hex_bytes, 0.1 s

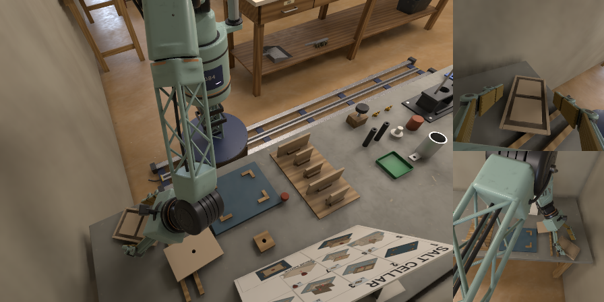R -336 739 285, -71 68 17, 20 -5 98, 138. Camera 1575, -5 79 61, 100 7 0

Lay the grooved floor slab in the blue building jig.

800800800800800800719
